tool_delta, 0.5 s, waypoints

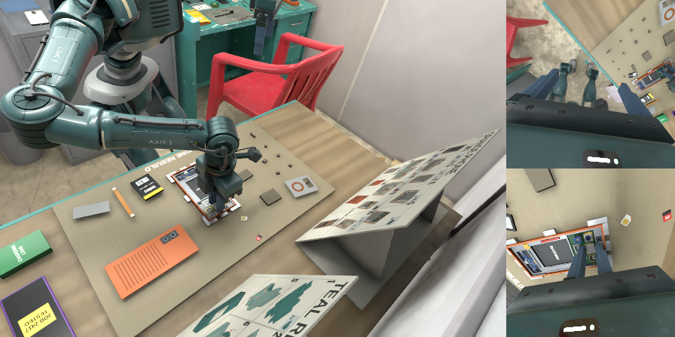R -16 586 438, -1 100 0, 66 1 -75, 19. L 70 341 794, 0 100 0, -25 0 -97, 110. Base. Camera 614, 9 72 69, 99 -12 0

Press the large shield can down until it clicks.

R500499498
